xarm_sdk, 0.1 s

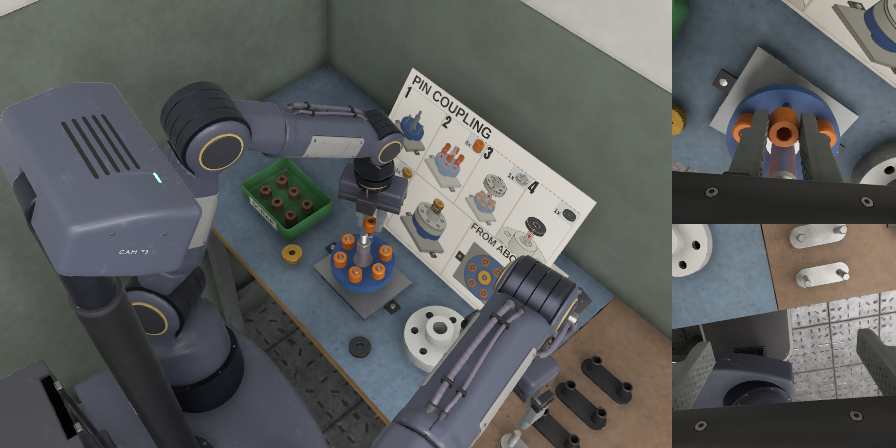R 351 -231 276, 0 0 -100, 0 -100 0, 110. L 448 167 118, 0 0 -100, 58 -82 0, 23. Base. Camera -32 -420 1133, 34 49 -80, 82 -57 0
right.set_servo_cartesian([351.2, -230.5, 276.4, -180.0, 0.1, 0.0])
right.set_gripper_position(850)
left.set_servo_cartesian([447.6, 167.2, 117.6, -179.9, -0.1, 35.2])
left.set_gripper_position(176)
base.move(0.0, 0.0, 0.0)

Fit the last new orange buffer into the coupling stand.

right.set_servo_cartesian([351.2, -230.2, 276.4, -180.0, 0.1, 0.0])
left.set_servo_cartesian([446.0, 161.3, 113.0, -180.0, 0.1, 35.1])
left.set_gripper_position(81)
base.move(0.0, -0.1, 0.0)
